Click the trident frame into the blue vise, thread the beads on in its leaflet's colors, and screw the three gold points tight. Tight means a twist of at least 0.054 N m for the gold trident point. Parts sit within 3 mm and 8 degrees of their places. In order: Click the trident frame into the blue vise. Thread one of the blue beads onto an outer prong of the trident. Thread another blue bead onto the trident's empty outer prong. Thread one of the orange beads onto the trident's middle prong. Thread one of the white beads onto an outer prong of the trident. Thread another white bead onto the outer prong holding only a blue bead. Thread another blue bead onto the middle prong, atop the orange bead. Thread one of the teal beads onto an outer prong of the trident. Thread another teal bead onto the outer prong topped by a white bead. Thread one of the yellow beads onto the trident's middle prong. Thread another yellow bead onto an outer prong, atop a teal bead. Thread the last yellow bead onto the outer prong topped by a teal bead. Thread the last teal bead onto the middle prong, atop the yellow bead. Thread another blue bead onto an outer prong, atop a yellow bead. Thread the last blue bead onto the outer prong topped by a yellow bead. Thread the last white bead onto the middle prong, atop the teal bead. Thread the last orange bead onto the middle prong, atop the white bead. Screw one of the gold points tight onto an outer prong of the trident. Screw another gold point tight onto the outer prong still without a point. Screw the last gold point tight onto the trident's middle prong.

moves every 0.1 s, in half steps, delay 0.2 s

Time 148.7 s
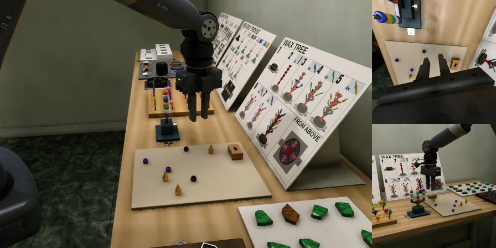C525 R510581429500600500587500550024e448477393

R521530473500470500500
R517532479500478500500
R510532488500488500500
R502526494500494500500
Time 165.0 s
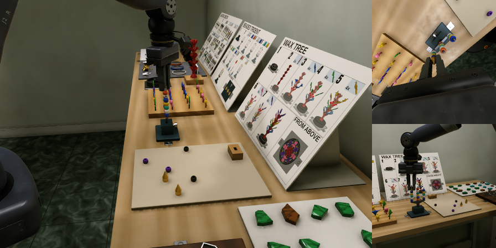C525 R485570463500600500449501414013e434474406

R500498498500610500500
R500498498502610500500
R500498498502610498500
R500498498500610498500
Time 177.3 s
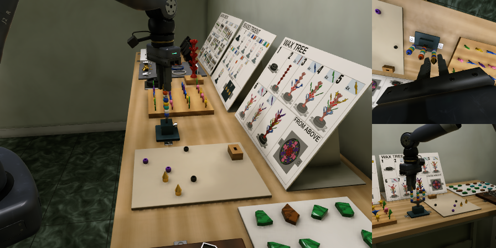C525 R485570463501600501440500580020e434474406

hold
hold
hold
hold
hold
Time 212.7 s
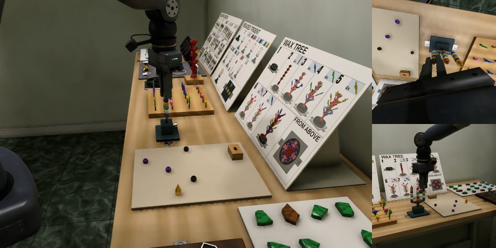C525 R486570447501600501448500586013e433469397

R500498498500606498500
R500498498500608498500
R500498498500610500500
R500498498500610500500
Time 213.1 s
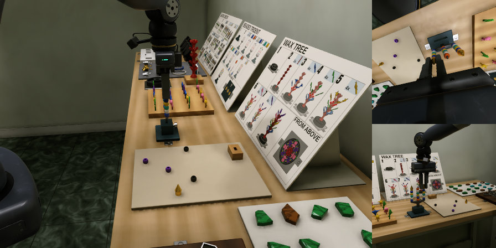C525 R486570447501600501501499600013e433469397

R500498498500610500500
R500498498500612500500
R500498498500612500500
R500498498500610500500
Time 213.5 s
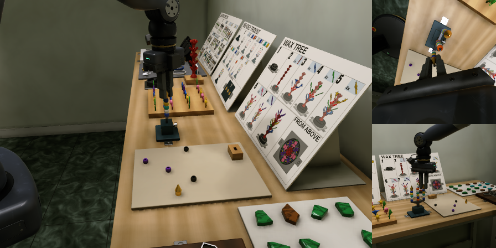C525 R486570447501600500575499567013e433469397

R500498498500608500500
R500498498500610498500
R500498498500610498500
R500498498502610500500
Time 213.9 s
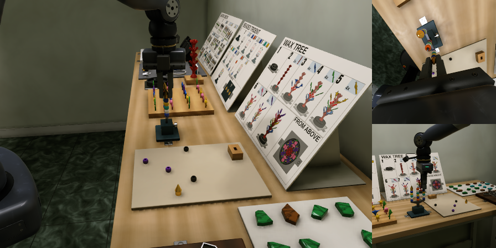C525 R486570447501600500599500489013e433469397

R500498498502610500500
R500498498500610500500
R500498498500612500500
R500498498500610498500
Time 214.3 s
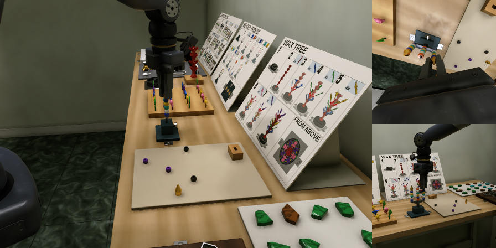C525 R486570447501600501559500419013e433469397

R500498498500608498500
R500498498502610500500
R500498498502610500500
R500498498500610500500
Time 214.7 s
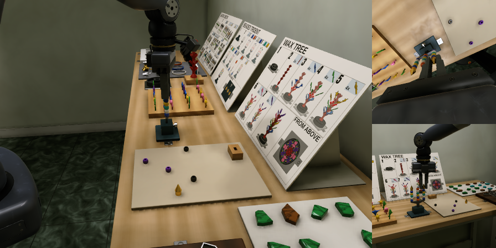C525 R486570447501600500479500402013e433469397

R500498498500612500500
R500498498500610498500
R500498498500608498500
R500498498500610500500
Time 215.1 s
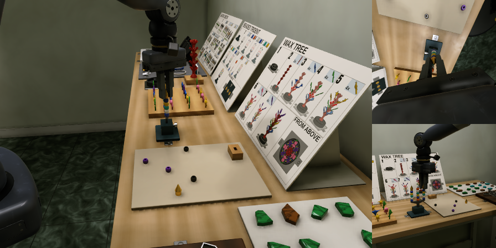C525 R486570447500600501413501451013e433469397

R500498498500610500500
R500498498500602498500
R500498498500564498500
hold
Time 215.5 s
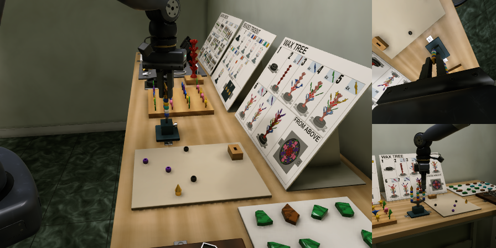C525 R486571447500600500405500531013e433469397

hold
R500498498500500500500
R500498498500500500510
R500498498500500500507
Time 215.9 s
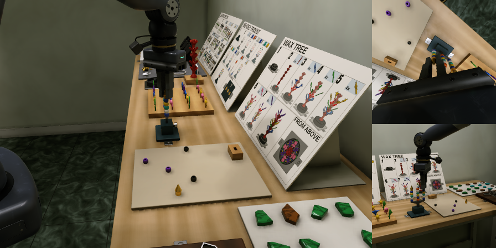C525 R486571447501600500417500556013e433469397

hold
hold
R498500498500492500500
R498500498500454500500
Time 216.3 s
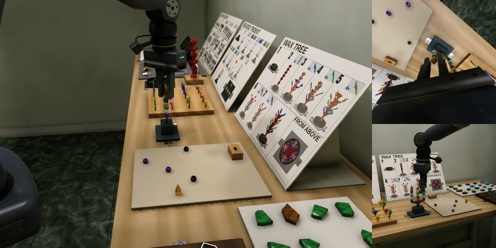C525 R487570447501600500418500557020e433469397

R500498498500412500500
R500498498500394500500
R500498498500390500500
R498498498500390500500
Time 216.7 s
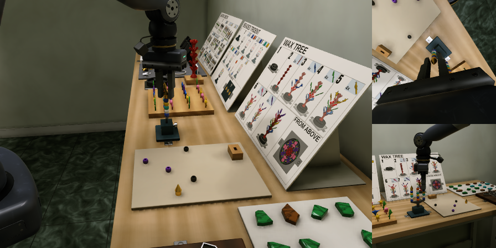C525 R486571447501600500403501526020e433469397

R498498498500390500500
R500500498500392500500
R500500498500390502500
R500498498500390502500
